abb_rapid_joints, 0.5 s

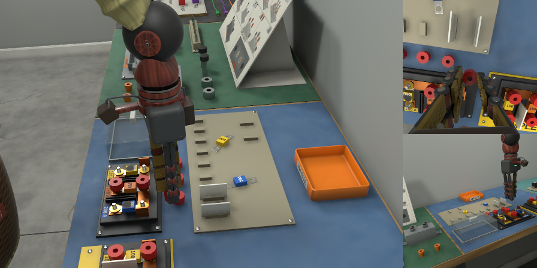R joints -3 13 39 96 0 31 -21, 541 30 85, 0 0 -100, 41 -91 0, 23. Torso joints 302. Camera 696 -511 583, -15 81 -57, 99 15 -4
MoveAbsJ [-3.3,13.4,38.8,96.2,-0.1,31.2,-20.7], vmax, fine, tool0;
g_MoveTo 23.5;
Set_torso [301.7];

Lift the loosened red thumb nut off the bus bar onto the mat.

MoveAbsJ [-3.1,18.0,40.3,93.4,-0.2,27.9,0.0], vmax, fine, tool0;
g_MoveTo 19.4;
